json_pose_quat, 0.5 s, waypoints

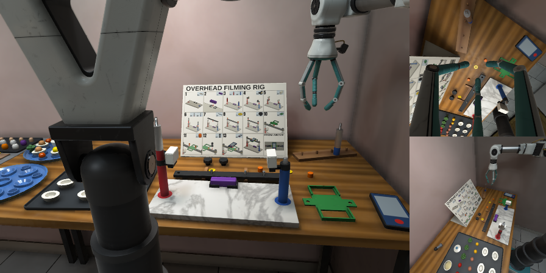R 500 -454 1029, -1 0 -100, -100 3 1, 48, tips 0 -31 199, 26 15 199, -26 15 199. Base. Camera -368 -224 1253, 92 15 -35, 14 -99 -5
{"arm": {"position": [0.500, -0.454, 1.029], "rotation": [0.002, 0.696, -0.718, -0.003], "gripper": 0.048, "thumb": [0.000, -0.031, 0.199], "index": [0.026, 0.015, 0.199], "middle": [-0.026, 0.015, 0.199]}, "base": [0.000, 0.000, 0.000]}

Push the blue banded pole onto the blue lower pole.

{"arm": {"position": [0.602, -0.572, 0.953], "rotation": [0.001, 0.696, -0.718, 0.003], "index": [0.026, 0.015, 0.200], "middle": [-0.026, 0.016, 0.199]}}
